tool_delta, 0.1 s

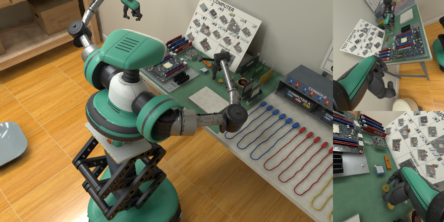R 247 1086 1253, 0 100 0, 8 0 100, 19, tips 15 23 124, 15 70 126, 6 44 74, -10 40 66, -21 39 60. L -199 941 1563, 0 100 0, -94 0 33, 22, tips 17 -21 106, 17 -72 108, 6 -44 74, -10 -41 66, -21 -39 59. Base. Camera 1964, -1 74 67, 100 1 0

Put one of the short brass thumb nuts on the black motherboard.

R500499507t500500500i500500500m500500500r500500501l501500500 L501500500500500500501t500500500m500501500r500500499l499500500 B500500500
